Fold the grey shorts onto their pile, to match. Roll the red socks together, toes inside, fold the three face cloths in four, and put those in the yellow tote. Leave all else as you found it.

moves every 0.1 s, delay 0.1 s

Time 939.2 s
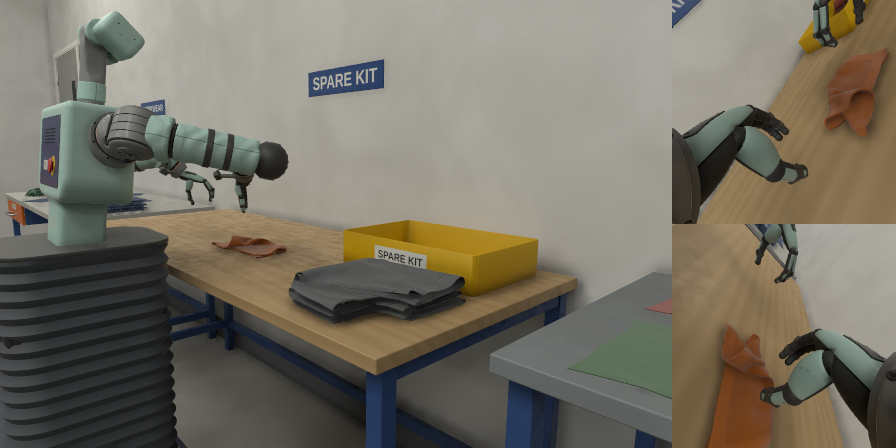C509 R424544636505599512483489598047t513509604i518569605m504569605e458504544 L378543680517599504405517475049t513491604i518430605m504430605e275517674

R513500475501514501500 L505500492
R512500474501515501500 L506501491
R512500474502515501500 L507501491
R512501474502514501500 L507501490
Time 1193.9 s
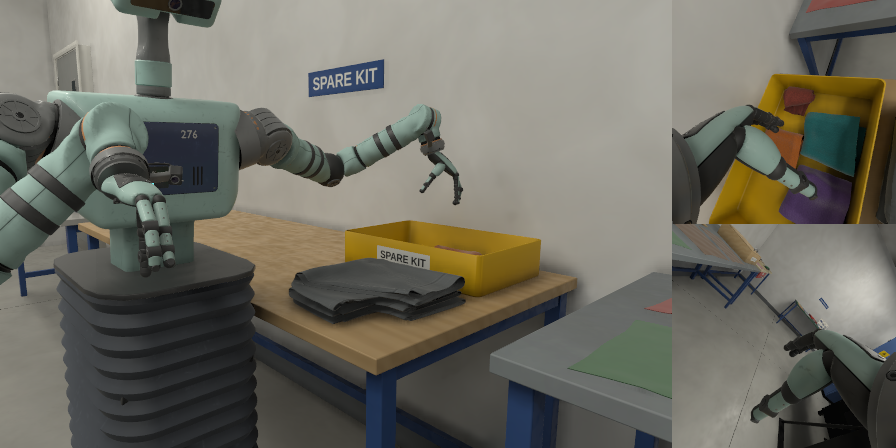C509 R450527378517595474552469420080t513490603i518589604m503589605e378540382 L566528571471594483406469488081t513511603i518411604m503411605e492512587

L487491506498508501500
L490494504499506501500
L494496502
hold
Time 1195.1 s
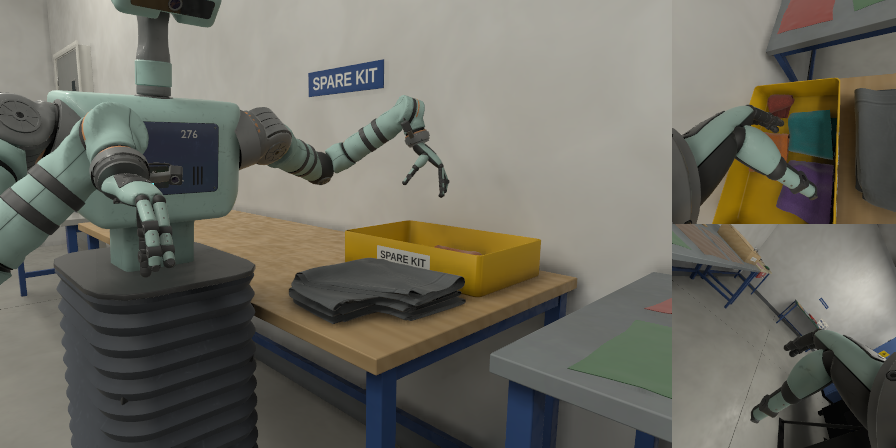C509 R450527378517595474552469420080t513490603i518589604m503589605e378540382 L554522564470595488405471506081t513511603i518411604m503411605e485511590

L479492471501505497500e494501502
L480492471500505497500
L480492471500505497500
L479491471501505497500
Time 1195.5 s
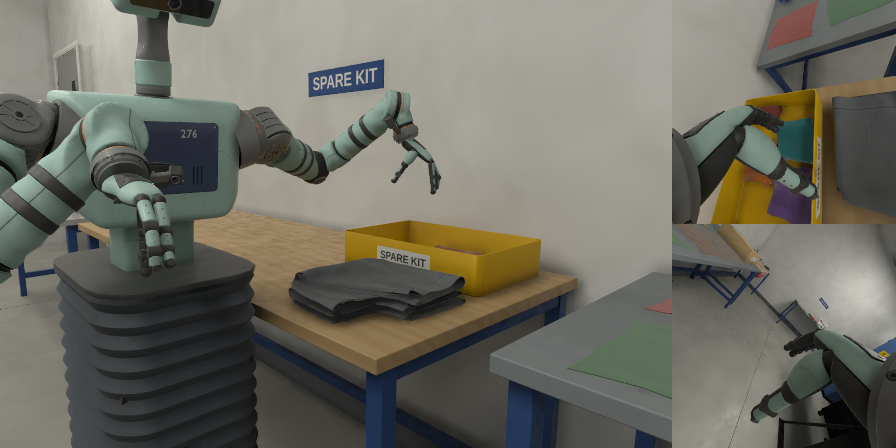C509 R450527378517595474552469420080t513490603i518589604m503589605e378539382 L546519551475596492404476512081t513511603i518411604m503411605e482510592

L478491471501505497500e500492502
L478491471501505497500e502493501
L479491471500505497500e505491500
Re500500500 L480492472500504498500e506489500
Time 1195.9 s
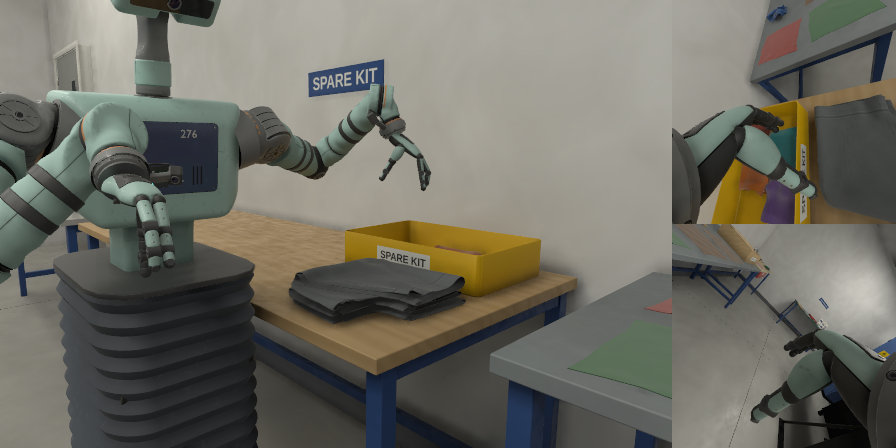C509 R450527377517595474552469420080t513490603i518589604m503589605e378540382 L538516538479598496404481519081t513511603i518411604m503411605e482507593

L484494477501503498500
L488494484500503498500
L492496492
hold
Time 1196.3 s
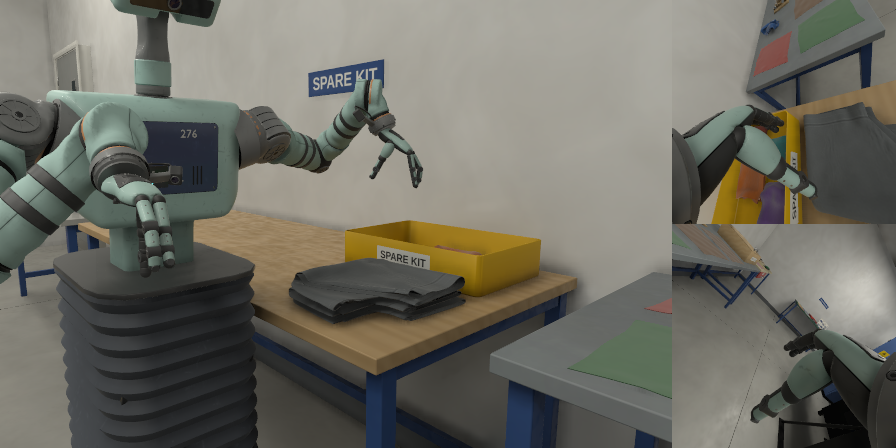C509 R450527377517595474552469420080t513490603i518589604m503589605e378539382 L532515530482598498404483523081t513511603i518411604m503411605e484503593

hold
hold
hold
hold
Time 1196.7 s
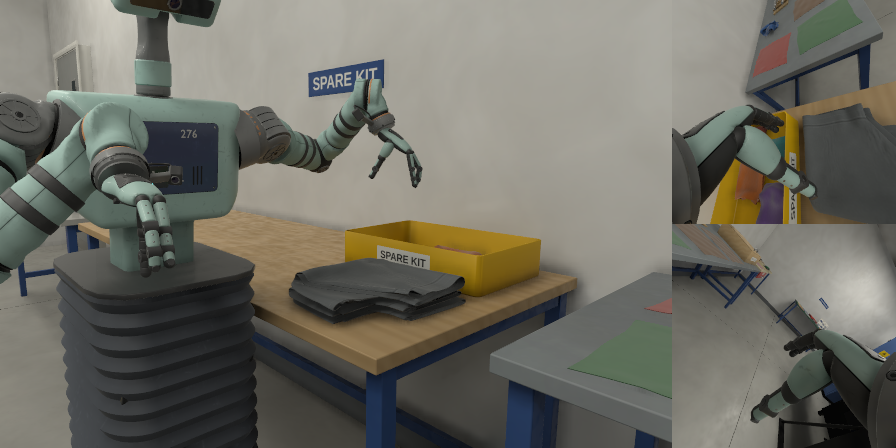C509 R450527377517595474552469420080t513490603i518589604m503589605e378540382 L532514529482598497404483523081t513511603i518411604m503411605e484502593

hold
hold
hold
hold
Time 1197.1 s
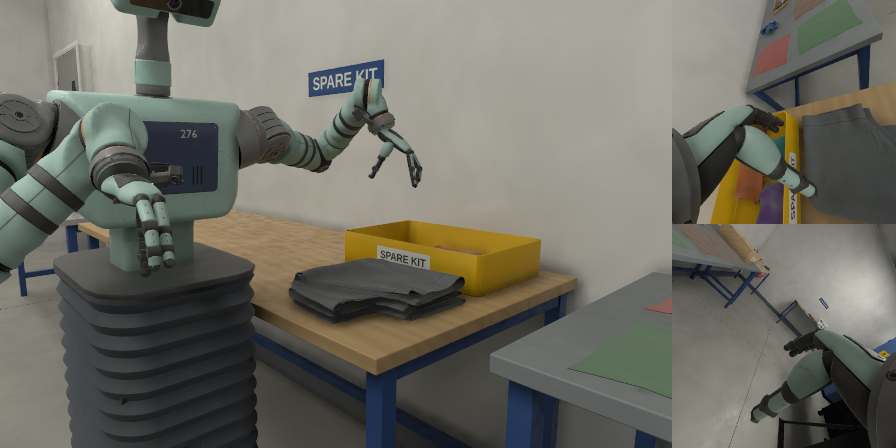C509 R450527377517595474552469420080t513490603i518589604m503589605e378540382 L532514529482598497404483523081t513511603i518411604m503411605e484502593

hold
hold
hold
hold
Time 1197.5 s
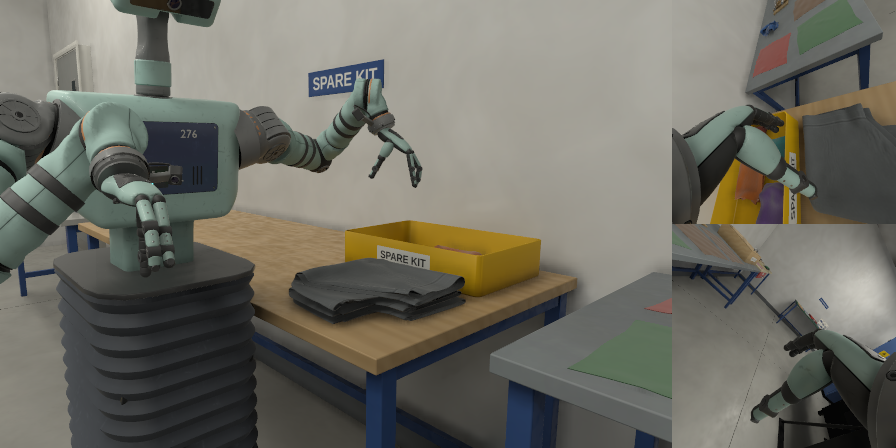C509 R450527378517595474552469420080t513490603i518589604m503589605e378540382 L532514529482598497404483523081t513511603i518411604m503411605e484502593

done
